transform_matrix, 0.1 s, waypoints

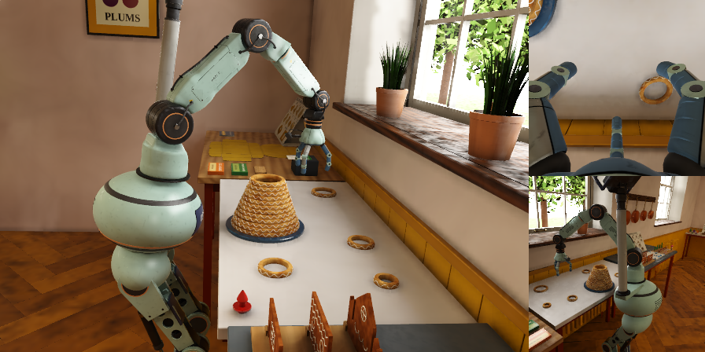R 471 223 948, -1 -1 -100, 50 87 -1, 118, tips 0 -67 146, 58 33 146, -58 33 147. Base. Camera 134 -1335 1359, 10 96 -28, 99 -9 5
matrix: -0.867 0.498 -0.014 0.471 0.498 0.867 -0.009 0.223 0.008 -0.014 -1.000 0.948; gripper: 0.118; thumb: 0.000 -0.067 0.146; index: 0.058 0.033 0.146; middle: -0.058 0.033 0.147
base: 0.000 0.000 0.000

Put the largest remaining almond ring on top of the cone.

matrix: -0.867 0.498 0.003 0.501 0.498 0.867 0.008 0.260 0.002 0.009 -1.000 0.925; middle: -0.058 0.033 0.146
base: 0.001 0.000 0.000
